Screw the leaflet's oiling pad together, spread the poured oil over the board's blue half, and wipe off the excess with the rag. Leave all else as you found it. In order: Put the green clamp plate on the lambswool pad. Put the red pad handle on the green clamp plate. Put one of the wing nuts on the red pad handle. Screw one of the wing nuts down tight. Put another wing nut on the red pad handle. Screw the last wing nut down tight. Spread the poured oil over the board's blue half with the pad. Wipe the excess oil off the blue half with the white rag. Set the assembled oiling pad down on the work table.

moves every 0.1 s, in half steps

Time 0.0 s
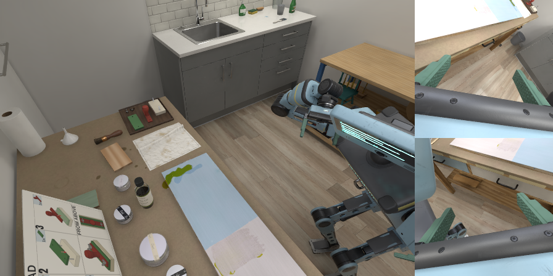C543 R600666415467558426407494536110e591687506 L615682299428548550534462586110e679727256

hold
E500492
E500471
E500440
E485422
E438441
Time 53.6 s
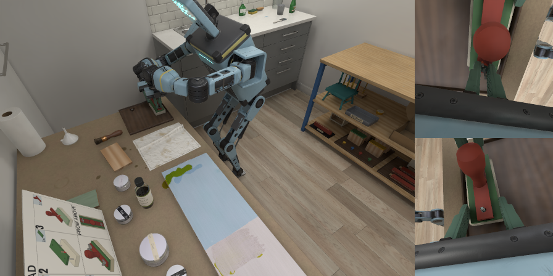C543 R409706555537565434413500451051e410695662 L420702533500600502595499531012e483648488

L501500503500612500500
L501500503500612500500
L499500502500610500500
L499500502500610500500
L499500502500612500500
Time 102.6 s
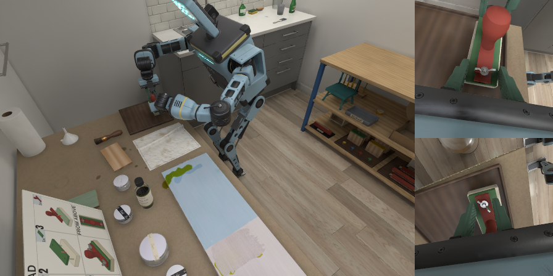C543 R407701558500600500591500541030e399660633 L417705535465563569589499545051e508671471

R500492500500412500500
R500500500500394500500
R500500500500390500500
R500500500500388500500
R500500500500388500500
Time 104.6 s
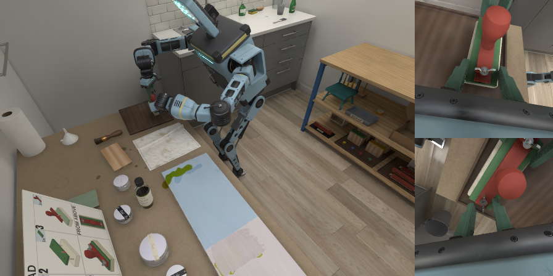C543 R407699558500600500481500402030e399655634 L417705535466563569589499545051e508670471

R500500500500390500500
R500500500500390500500
R500500500500390500500
R500500500500390500500
R500500500500390500500
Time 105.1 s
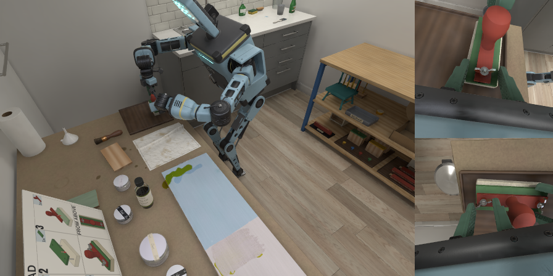C543 R407699558500600500575500434030e399655634 L417705535466563569589499545051e508670471

R500500500500388500500e500490500
R500500500500396500500
R500498500500436500500
hold
hold
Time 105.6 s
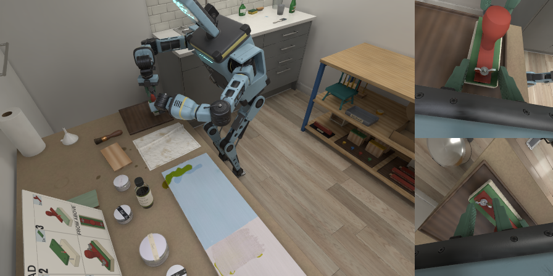C543 R407699558500600501600500499030e399653634 L417705535466563569589499545051e508670471

hold
R500518500
R500534500500500500470
R499526502
R499508502
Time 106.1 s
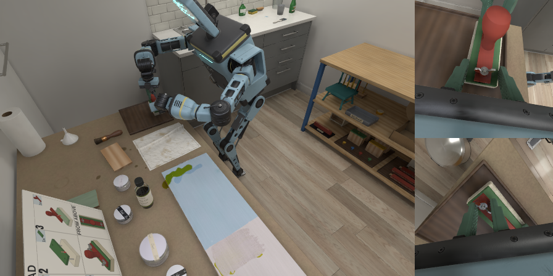C543 R407703558500600500600500499015e399656634 L417705535465563569589499545051e508670471

hold
hold
hold
R500502500500508500500
R500502500500546500500
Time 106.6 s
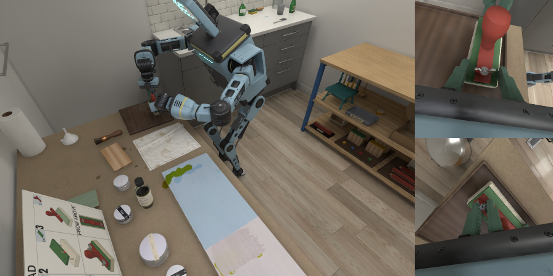C543 R407703558500600500600500497012e399656634 L417705535465563569589499545051e508670471

R500502500500588500500
R500502500500608500500
R500502500500612500500
R502502501500612500500
R502502501500612500500
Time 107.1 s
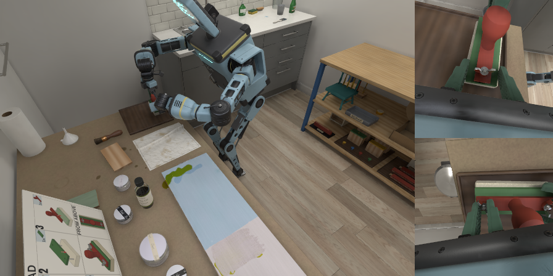C543 R407703558500600500556500417012e399657634 L417705535466563570589499545051e508670471

R502502501500612500500
R500502500500612500500
R501502498500612500500
R501502498500612500500
R501502498500612500500
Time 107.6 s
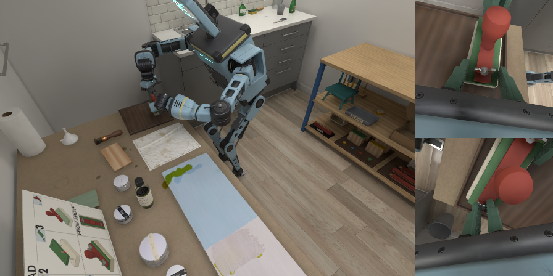C543 R407703558499600500456500410012e399659634 L417705535466563570589499545051e508670471

R501502498500612500500e500500500
R501502498500610500500
R501502498500610500500
R501502498500612500500
R501502498500612500500
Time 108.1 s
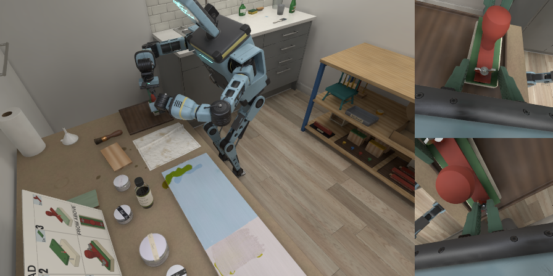C543 R407703558499600501400499493012e399659634 L417705534465563569589499545051e508670471

R501502498500612500500
R498502499500612500500
R498502499500610500500
R498502499500610500500
R498502499500612500500
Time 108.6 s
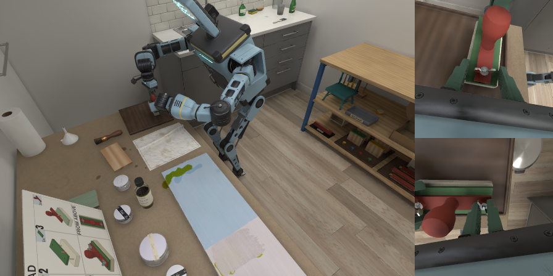C543 R407703558500600501443499582012e400662633 L417705535465563569589499546051e508670471

R498502499500612500500e497482501
R498502499500612500500
R500502500500612500500
R500502500500612500500
R499502502500612500500
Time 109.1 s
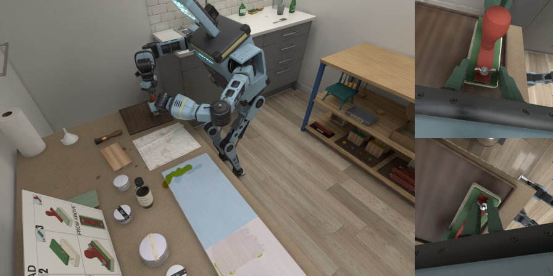C543 R407703558500600500533500594012e399660634 L417705535465563569589499546051e508670471

R499500502500612500500
R499500502500604500518e500500500
R500500500502566501500
R500500500
R500500500
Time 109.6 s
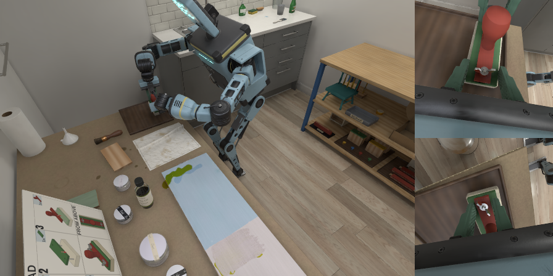C543 R407703558500600501592500540030e400661633 L417705535465563569589499545051e508670471

R500498500
R500482500
R500468500498492499500
R500476500498454499500
R500492500500412500500
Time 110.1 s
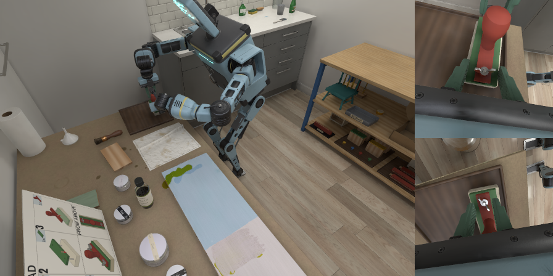C543 R407699558500600500584500553030e399659633 L417705535466563569589499545051e508670471

R500500500502394501500
R500502500500390500500
R500500500500390500500
R500500500500390500500
R501500498500390500500
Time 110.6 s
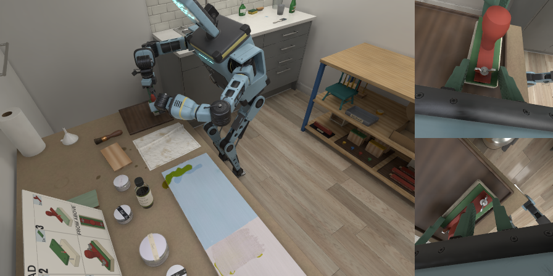C543 R407699558500600501498499600030e399658633 L417705535466563569589499545051e508670471

R500500500500390500500
R500500500500388500500
R500500500498390499500
R500500500498390499500
R500500500500390500500
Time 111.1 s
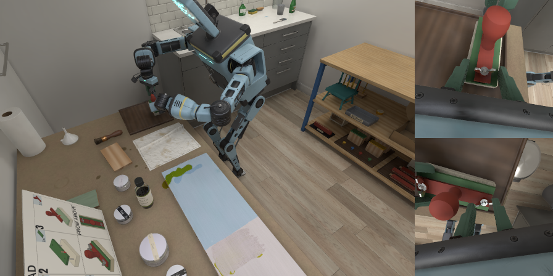C543 R407699558500600500413500549030e399657634 L417705535466563569589499545051e508670471

R500500500500390500500e499492502
R500500500500388500500
R500500500500388500500
R500500500500390500500
R500500500500390500500
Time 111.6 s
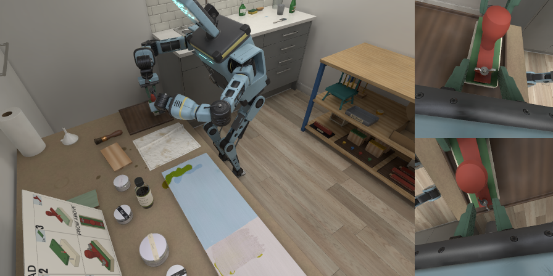C543 R407699558500600501414500449030e399656633 L417705535466563569589499545051e508670471

R500500500500388500500
R500500500500390500500
R500500500500390500500
R500500500500390500500
R500500500500390500500
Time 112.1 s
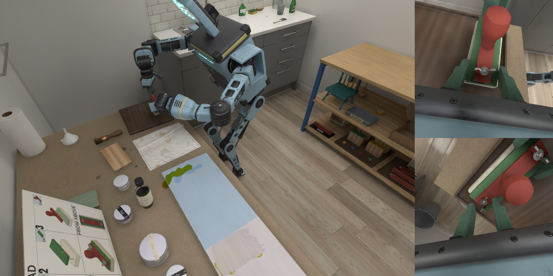C543 R407699558499600501491501400030e399655634 L417705535466563569589499545051e508670471

R500500500500390500500e499490502
R500500500500390500500
R500500500500390500500
R500500500500390500500
R500500500500390500500
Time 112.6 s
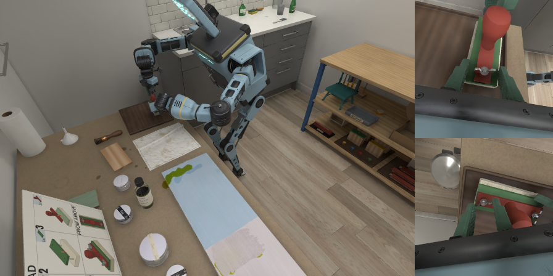C543 R407699558499600500587501451030e399654634 L417705535466563569589499545051e508670471

R500500500500396500500
R500500500500434500500
hold
hold
hold
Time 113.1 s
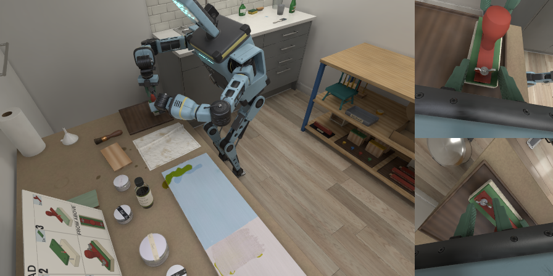C543 R407699558500600500600500499030e399654634 L417705535466563569589499545051e508670471

R500516500
R500532500500500500470
R499526502
R499510502
hold
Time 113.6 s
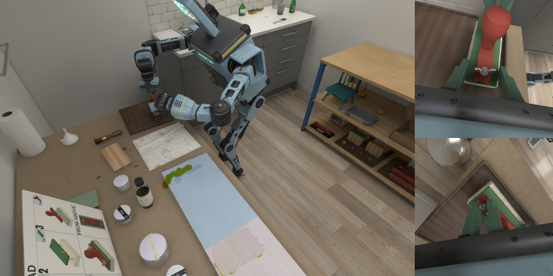C543 R407703558500600500600500499012e399656634 L417705535465563569589499545051e508670471

R500502500502508501500
R500502500502546501500
R499502502500586500500
R499502502500606500500
R500502500500610500500
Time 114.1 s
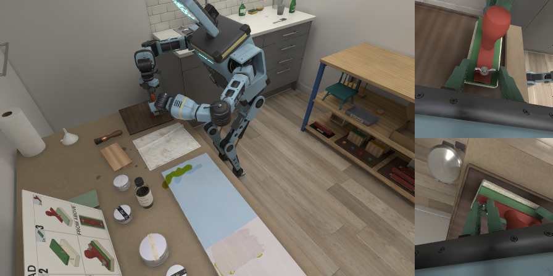C543 R407703558499600500585501448012e399657634 L417705535465563569589499545051e508670471

R502502501500610500500
R502502501500612500500e500500500
R502502501500610500500
R500502500500610500500
R500502500500610500500
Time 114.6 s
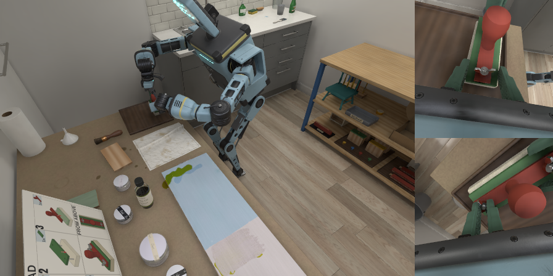C543 R407703558499600501498501400012e399657634 L417705535466563570589499545051e508670471

R501502498500610500500
R501502498500610500500
R501502498500610500500
R501502498500608500500
R501502498500610500500
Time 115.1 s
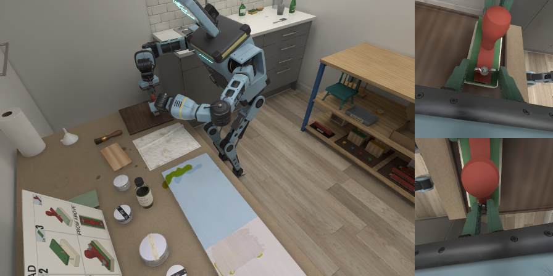C543 R407703558500600501414500450012e399659634 L417705535466563569589499545051e508670471

R501502498500610500500
R499502497499610502500
R498502499499610502500
R498502499500610500500e500502500
R498502499500612500500
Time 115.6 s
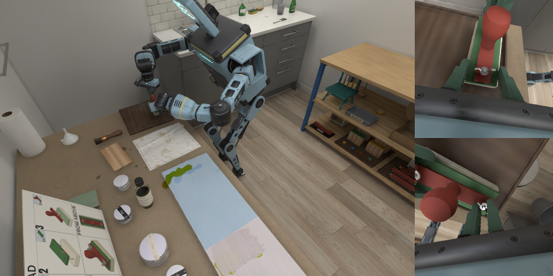C543 R408703558500600501408499539012e400661633 L417705535466563569589499545051e508670471

R498502499499612502500
R498502499499612502500
R498502499500604500500e498486499
R498502499500566500500
R498502499502526501500
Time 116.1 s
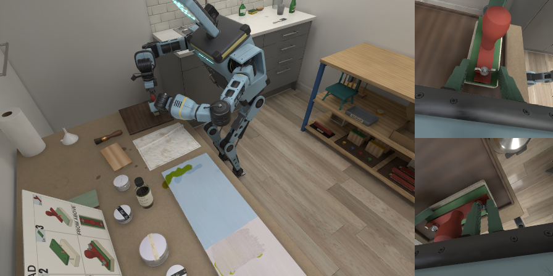C543 R408703558500600500481500598012e399660634 L417705535466563569589499545051e508670471

hold
hold
R498502499499538502500
R498502499500572500500
R498502499500586500500
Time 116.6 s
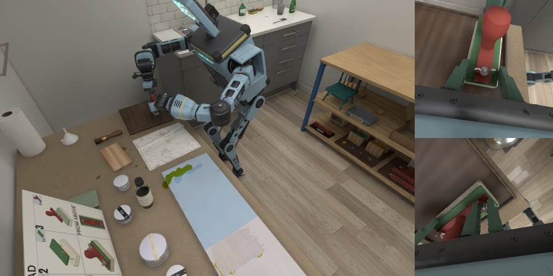C543 R408703558500600500501500600012e399660634 L417705535466563569589499545051e508670471

R497502501502582501500e500498500
R497502501502552501500
hold
hold
hold
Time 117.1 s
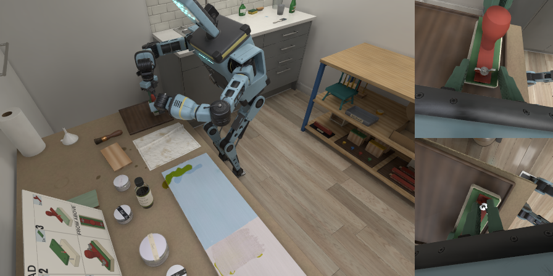C543 R408703558500600501543499590013e399660634 L417705535466563570589499545051e508670471

R498502499500550500500
R498502499500586500500
R497502501502564501500
R497502501502526501500
hold
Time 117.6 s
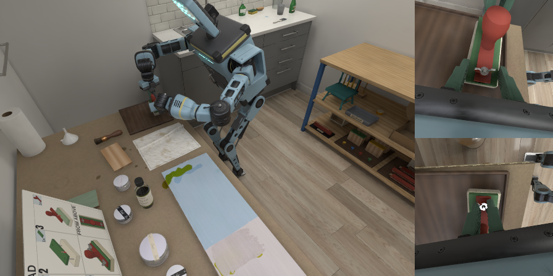C543 R408703558500600501575500567013e399661634 L417705535466563570590499544051e508670471

hold
R498502499499538502500
R498502499499564502500
R497502501502548501500
R497502501502520501500
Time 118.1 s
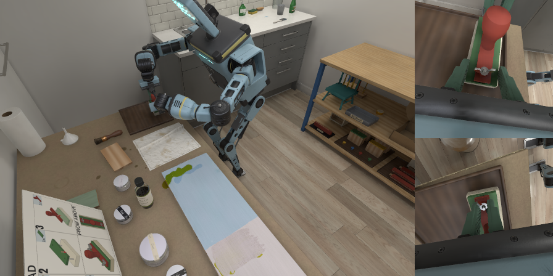C543 R408703558500600500590500544013e400661634 L417705535466563570590499544051e508670471

hold
hold
R498502499500506500517
hold
hold
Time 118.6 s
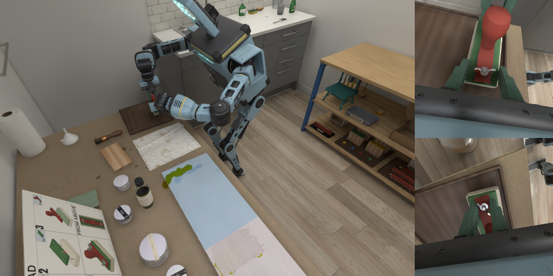C543 R407703558500600500591500541029e400661634 L417705535466563569589499545051e508670471

hold
R500490500
R500472500
R500470500500476500500
R500484500500432500500
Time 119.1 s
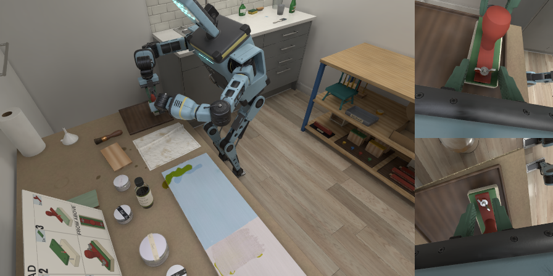C543 R407699558500600500588500547030e399659633 L417705535466563569589499545051e508670471

R500496500500402500500
R500500500500392500500
R500502500500392500500
R500500500499392502500
R498500499499392502500
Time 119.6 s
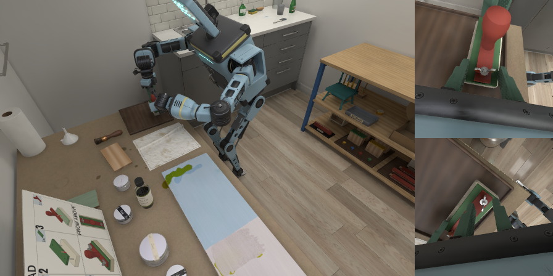C543 R407699558500600501510499599030e399658633 L417705535466563569589499545051e508670471

R498500499500392500500
R500500500500392500500
R500500500500390500500e499488502
R500500500500392500500
R500500500500392500500
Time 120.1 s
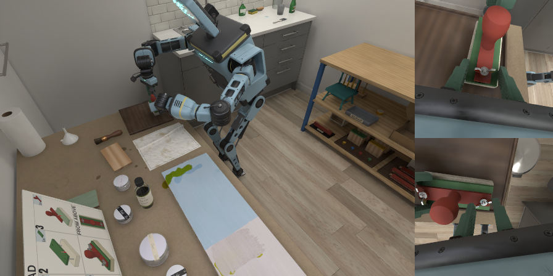C543 R407699558499600501420499560030e399656633 L417705535466563569589499545051e508670471

R502500501500392500500
R500500500500392500500
R500500500500392500500
R500500500500392500500
R500500500500416500500
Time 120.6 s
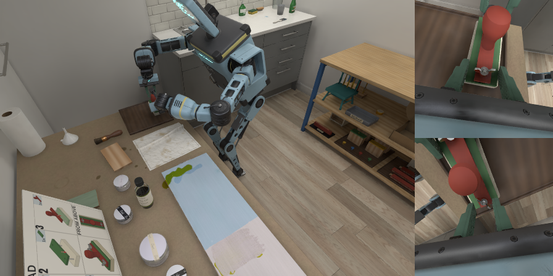C543 R407699558499600500407499464030e399656634 L417705535466563569589499545051e508670471

R500500500500458500500
hold
hold
R500516500
R500532500501500498470
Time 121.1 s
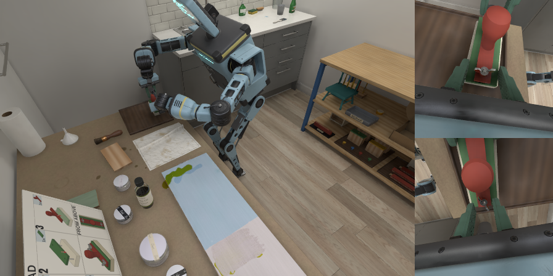C543 R407700558499600500415499447030e399656634 L417705535466563569589499545051e508670471

R500524500
R500508500
hold
R500500500500508500500
R500500500500546500500
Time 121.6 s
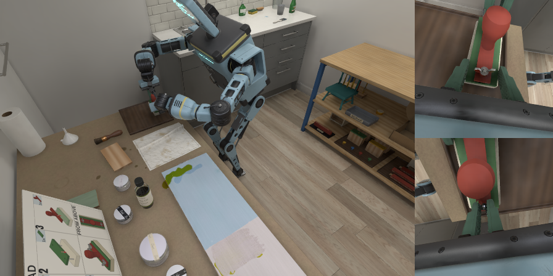C543 R407703558500600501414501449012e399658634 L417705535466563569589499545051e508670471

R500500500500578500500
R498500499499562502500
R498500499499528502500
hold
R496500498
